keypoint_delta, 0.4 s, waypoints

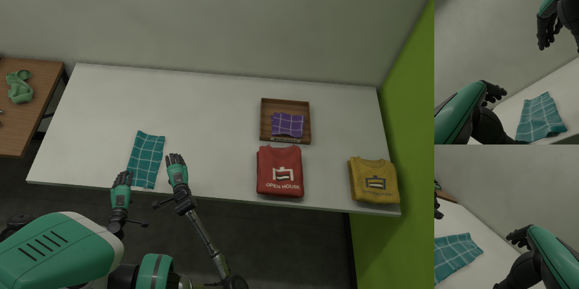R -153 1311 779, -18 77 61, -19 -64 74, 96, tips 15 -9 124, 21 103 125, 4 102 126, -13 102 121, -28 99 105. L -316 1361 732, 4 68 74, 4 73 -68, 95, tips 15 8 124, 21 -103 125, 4 -102 125, -12 -102 122, -26 -96 107. Base. Camera 2262, 2 82 57, 100 -2 0

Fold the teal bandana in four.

R462541465493489532501467512t500499501i500500500m500501500r500501500l500503499 L459506501513498505547484501t500501500i500500500m500499500r500499500l498494498 B500500500
